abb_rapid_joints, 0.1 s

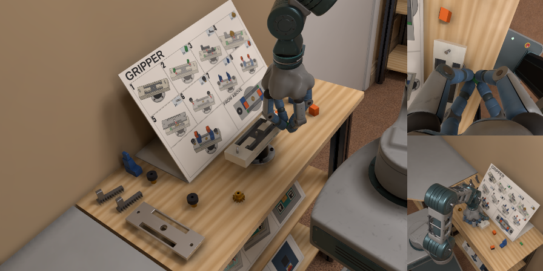R joints 71 -101 7 133 1 40 -128, 362 -20 100, 2 0 -100, -92 38 -2, 15, tips 0 -17 157, 13 0 158, 0 18 157, -13 0 157. Torso joints 586. Base. Camera -123 581 722, 62 -46 -64, -68 -72 -14
MoveAbsJ [71.2,-101.0,6.5,132.6,1.0,40.0,-128.3], vmax, fine, tool0;
g_MoveTo 15.5;
Set_thumb [0.0,-16.9,156.9];
Set_index [12.9,0.0,157.6];
Set_middle [0.0,17.6,157.4];
Set_ring [-12.7,0.0,157.0];
Set_torso [586.3];
Set_base [0.0,0.0,0.0];

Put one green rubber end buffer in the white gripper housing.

MoveAbsJ [63.6,-104.0,8.1,130.5,3.5,37.0,-136.8], vmax, fine, tool0;
g_MoveTo 1.0;
Set_thumb [0.0,-13.2,155.2];
Set_index [6.6,0.0,154.5];
Set_middle [0.0,11.3,154.5];
Set_ring [-7.8,0.0,154.4];
